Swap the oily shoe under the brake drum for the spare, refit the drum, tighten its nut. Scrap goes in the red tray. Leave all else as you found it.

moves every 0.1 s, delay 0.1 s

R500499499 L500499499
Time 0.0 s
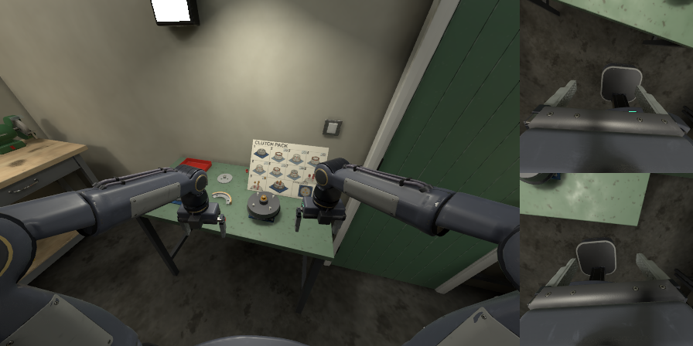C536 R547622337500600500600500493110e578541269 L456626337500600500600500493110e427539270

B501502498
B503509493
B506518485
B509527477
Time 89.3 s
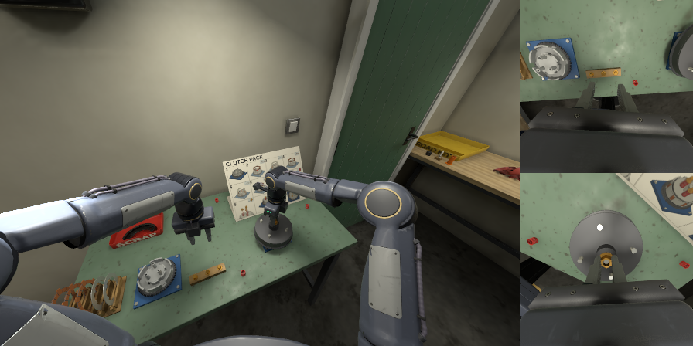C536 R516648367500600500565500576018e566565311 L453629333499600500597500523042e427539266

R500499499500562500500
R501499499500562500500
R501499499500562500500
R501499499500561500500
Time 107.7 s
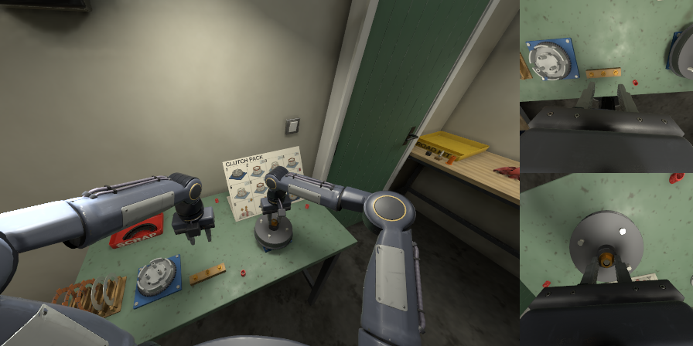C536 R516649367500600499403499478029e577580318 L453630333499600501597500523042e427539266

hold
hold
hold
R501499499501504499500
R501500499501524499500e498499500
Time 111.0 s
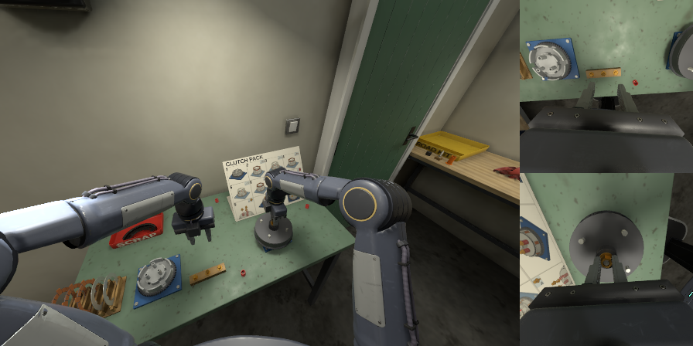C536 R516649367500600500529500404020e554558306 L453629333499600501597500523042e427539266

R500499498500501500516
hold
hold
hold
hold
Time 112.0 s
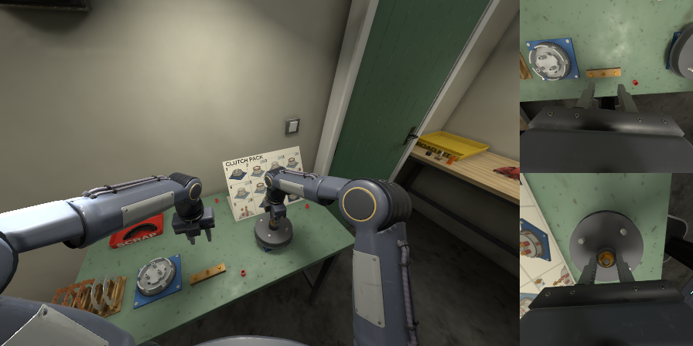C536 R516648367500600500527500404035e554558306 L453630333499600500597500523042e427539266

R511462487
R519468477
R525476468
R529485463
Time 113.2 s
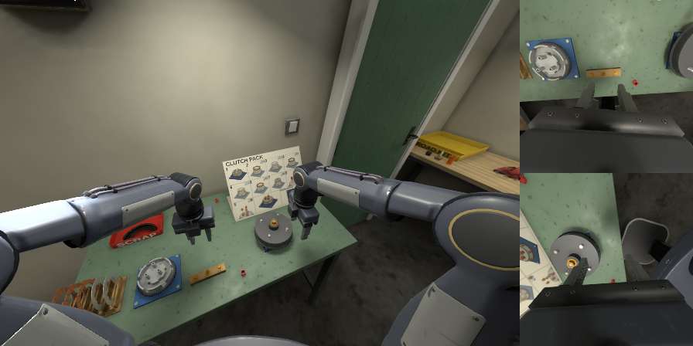C536 R535628344500600500527500404069e570542279 L453630333499600500597500523042e427539266

hold
hold
hold
hold
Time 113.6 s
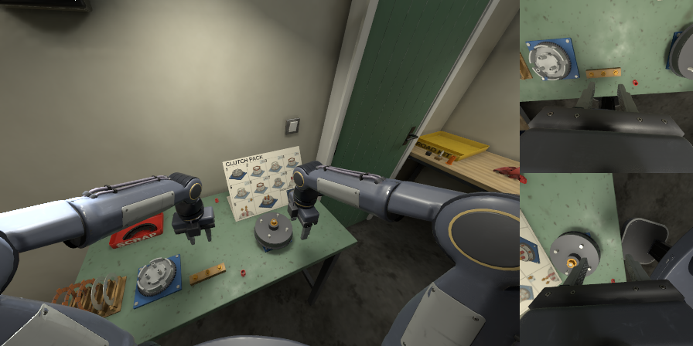C536 R535628344500600500527500404069e570542279 L453629333499600501597500523042e427539266

hold
hold
hold
hold
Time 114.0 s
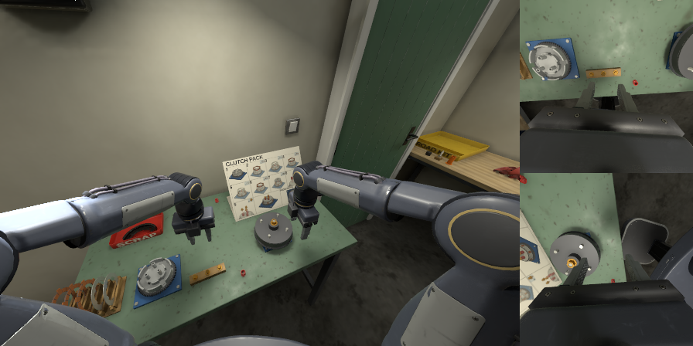C536 R535628344500600500527500404069e570542279 L453629333499600501597500523042e427539266

done
